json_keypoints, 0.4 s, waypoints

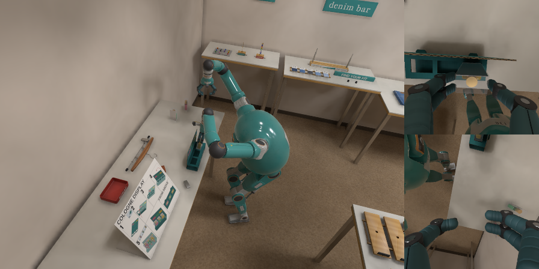R 360 -248 311, -1 0 -100, 100 -5 -1, 42, tips 0 -30 129, 12 29 130, -12 29 131. L 410 28 140, 11 -11 -99, -31 -95 7, 53, tips 0 36 146, 12 -35 147, -12 -35 146. Base. Camera 581 1285 1307, -10 -74 -67, -99 9 6
{"right": {"points": [361.6, -247.8, 431.2, 329.3, -246.5, 311.5, 391.6, -249.6, 310.9], "thumb": [0.0, -30.4, 129.3], "index": [11.5, 29.0, 130.4], "middle": [-11.5, 29.2, 130.8]}, "left": {"points": [396.9, 41.8, 258.4, 399.2, -6.5, 142.7, 421.6, 63.2, 137.3], "thumb": [0.0, 35.8, 145.7], "index": [11.5, -34.7, 146.8], "middle": [-11.5, -34.6, 146.4]}, "base": [0.0, 0.0, 0.000]}

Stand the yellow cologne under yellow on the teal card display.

{"right": {"points": [362.0, -248.0, 431.0, 329.6, -246.7, 311.3, 392.2, -249.8, 310.7], "thumb": [0.0, -30.5, 129.3], "index": [11.5, 28.9, 130.2], "middle": [-11.5, 29.3, 130.7]}, "left": {"points": [419.3, 18.2, 245.2, 413.3, -12.1, 125.6, 431.2, 43.5, 124.9], "thumb": [0.0, 25.3, 144.2], "index": [11.5, -26.7, 145.6], "middle": [-11.5, -26.6, 145.3]}, "base": [0.0, 0.1, 0.000]}
